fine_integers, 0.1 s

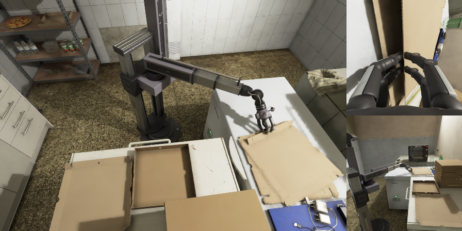R 955 65 24, 68 -36 -64, 57 -30 76, 0, tips 18 -7 145, 18 5 145, -18 5 146, -18 -7 147. Camera 874 -770 990, -39 46 -80, 78 63 -2
95507,6473,2355,19997,12085,5627,0,1845,-670,14538,1842,535,14541,-1842,524,14594,-1842,-650,14657

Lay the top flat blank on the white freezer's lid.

95530,6470,3090,19990,12090,5634,0,1845,475,13969,1842,-1293,13512,-1842,-1427,13508,-1842,1449,13457
